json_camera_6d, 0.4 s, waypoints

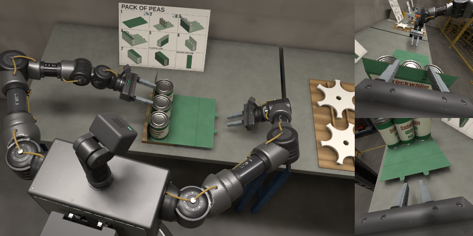R 230 12 1526, -85 20 50, 11 -85 52, 27. L -106 -97 1418, 91 30 30, -11 85 -51, 73. Base. Camera 2227, 4 -51 -86
{"right": {"position": [0.230, 0.012, 1.526], "rotation": [-0.524, -0.490, -0.697, 0.107, -0.849, 0.517], "gripper": 0.027}, "left": {"position": [-0.106, -0.097, 1.418], "rotation": [0.410, -0.432, -0.803, -0.106, 0.852, -0.512], "gripper": 0.073}, "base": [0.000, 0.000, 0.000]}

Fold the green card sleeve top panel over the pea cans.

{"right": {"position": [0.202, 0.027, 1.560], "rotation": [-0.524, -0.490, -0.697, 0.107, -0.850, 0.517], "gripper": 0.027}, "left": {"position": [-0.082, -0.079, 1.443], "rotation": [0.410, -0.432, -0.803, -0.104, 0.852, -0.512], "gripper": 0.073}, "base": [0.000, 0.000, 0.000]}
